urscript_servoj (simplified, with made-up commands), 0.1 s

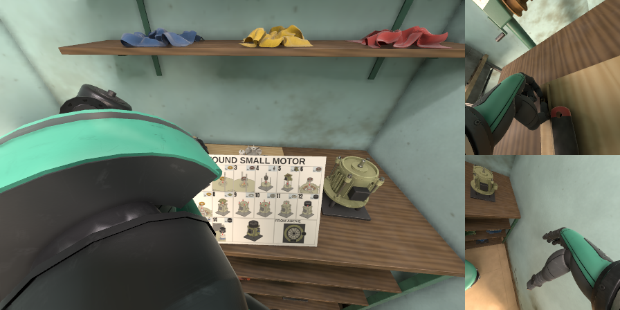R joints 113 105 -59 127 -72 99 -161, 259 -376 481, 0 0 -100, 99 14 0, 96, tips 15 -12 123, 21 106 124, 4 106 125, -13 107 122, -28 104 102. L joints 81 98 -125 92 73 -80 161, 129 626 5, -1 2 -100, 93 -37 -2, 5, tips 18 -33 106, 18 -62 107, 6 -43 74, -10 -40 66, -22 -39 59. Torso joints 416. Base. Head 57 39. Camera 50 72 587, 42 65 -63, 84 -55 -1
right: servoj([1.9745, 1.8390, -1.0286, 2.2161, -1.2555, 1.7363, -2.8169])
right: rq_move(0)
right: set_thumb([0.015, -0.012, 0.123])
right: set_index([0.021, 0.106, 0.124])
right: set_middle([0.004, 0.106, 0.125])
right: set_ring([-0.013, 0.107, 0.122])
right: set_little([-0.028, 0.104, 0.102])
left: servoj([1.4071, 1.7070, -2.1781, 1.6004, 1.2657, -1.4046, 2.8016])
left: rq_move(242)
left: set_thumb([0.018, -0.033, 0.106])
left: set_index([0.018, -0.062, 0.107])
left: set_middle([0.006, -0.043, 0.074])
left: set_ring([-0.010, -0.040, 0.066])
left: set_little([-0.022, -0.039, 0.059])
set_torso([0.416])
set_base([0.000, 0.000, 0.0000])
set_head([0.9927, 0.6810])

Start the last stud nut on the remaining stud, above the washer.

right: servoj([1.9746, 1.8373, -1.0275, 2.2168, -1.2554, 1.7372, -2.8146])
left: servoj([1.4052, 1.7046, -2.1812, 1.5987, 1.2680, -1.3997, 2.8011])
left: rq_move(246)
left: set_thumb([0.017, -0.035, 0.107])
left: set_index([0.018, -0.059, 0.108])
left: set_ring([-0.010, -0.041, 0.065])
left: set_little([-0.021, -0.039, 0.059])
set_base([0.000, 0.000, -0.0001])
set_head([0.9915, 0.6810])
